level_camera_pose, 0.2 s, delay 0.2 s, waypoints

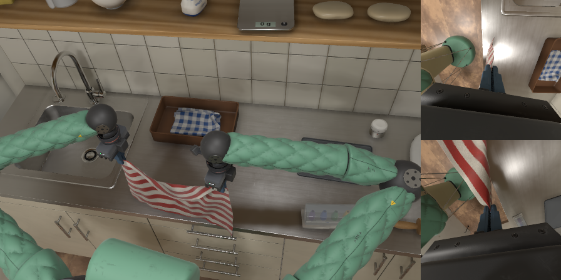R -66 1054 632, -1 100 0, 40 0 92, 3. L -399 1054 759, 0 100 0, 40 0 92, 3. Base. Camera 1351, -8 79 61, 100 10 0
R484763408499600500540500592003 L400763440500600500540500592003 B500500500

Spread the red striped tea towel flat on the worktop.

R501753404500600500521500598006 L405753424500600500521500598006
